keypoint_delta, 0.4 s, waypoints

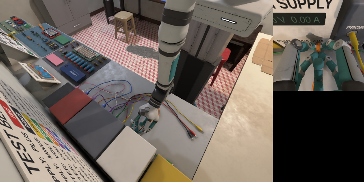R -10 618 214, -50 61 -62, -15 64 75, 23, tips 0 -29 147, 27 -9 146, 4 7 146, 12 -17 93, -8 -2 146. Base. Camera 669, -2 80 60, 100 3 0

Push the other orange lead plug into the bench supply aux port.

R502501503500502503501497496t500500500i500500500m500497499r500500500l505499498 B500500500
